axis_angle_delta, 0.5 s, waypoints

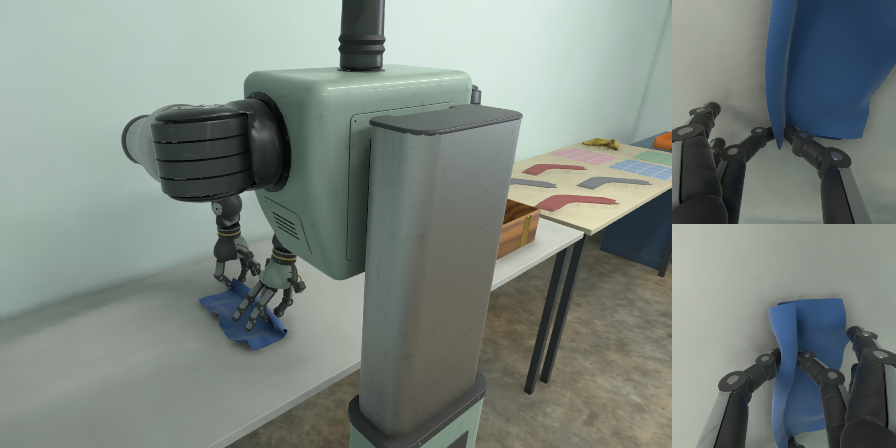R 355 -8 30, -1 27 -96, -4 96 27, 0, tips 0 -8 146, 23 77 145, 0 8 147, -23 87 141. L 554 -7 27, -1 0 -100, -3 100 0, 0, tips 0 8 145, 23 -77 145, 0 -9 146, -23 -78 145. Base. Camera -447 450 684, 71 -58 -41, -63 -78 2

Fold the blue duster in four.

right position: 0.0 -0.3 0.0; rotation: -0.89 -0.46 0.01 0.7; thumb: 0.0 0.4 -0.3; index: 0.0 2.1 -1.2; middle: 0.0 -0.8 -0.4; ring: 0.0 1.0 -0.8
left position: -0.2 -0.3 0.2; thumb: 0.0 -0.1 -0.2; index: 0.0 -1.9 -1.0; middle: 0.0 0.6 -0.2; ring: 0.0 -1.7 -1.0
base: 0.0 0.0 0.0
